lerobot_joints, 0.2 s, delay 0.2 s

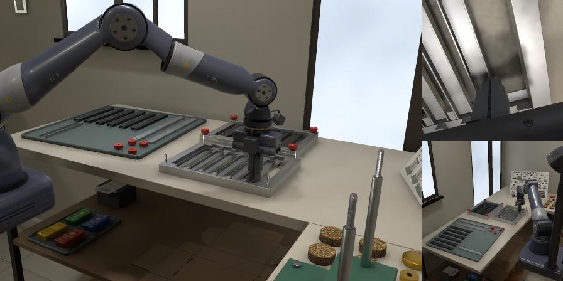R joints 52 66 44 0 70 -53, 442 -494 17, 0 0 -100, 1 -100 0, 1. Torso joints 511. Base. Camera -505 -889 445, 83 46 -31, 49 -87 1
{"j1.pos": 52.2, "j2.pos": 65.6, "j3.pos": 44.3, "j4.pos": -0.1, "j5.pos": 70.3, "j6.pos": -52.7, "grip.pos": 1, "t1.pos": 511.2, "forward.pos": 0.0, "left.pos": 0.0, "turn_left.pos": 0.0}

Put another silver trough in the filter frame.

{"j1.pos": 52.2, "j2.pos": 65.7, "j3.pos": 44.3, "j4.pos": -0.2, "j5.pos": 70.3, "j6.pos": -52.6, "grip.pos": 15, "t1.pos": 511.2, "forward.pos": 0.0, "left.pos": -0.1, "turn_left.pos": 0.0}
